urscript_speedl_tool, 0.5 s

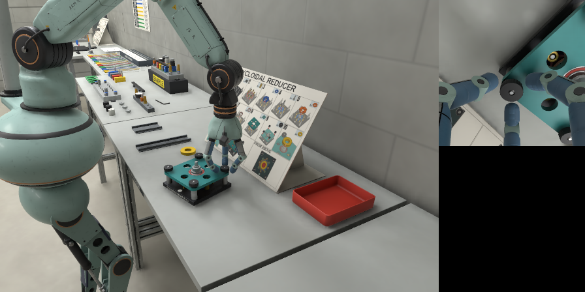R 13 436 812, -1 100 0, -84 0 54, 34, tips 0 -25 147, 22 13 146, -22 13 146. Base. Camera 1305, 0 42 91, 100 0 0

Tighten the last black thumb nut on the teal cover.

speedl(in_tool([0.000, 0.000, 0.003, -0.01, 0.00, 0.94]), a=5)
rq_move(241)
set_thumb([0.000, 0.013, -0.002])
set_index([-0.012, -0.007, -0.002])
set_middle([0.013, -0.008, -0.002])
set_base([0.000, 0.000, 0.000])
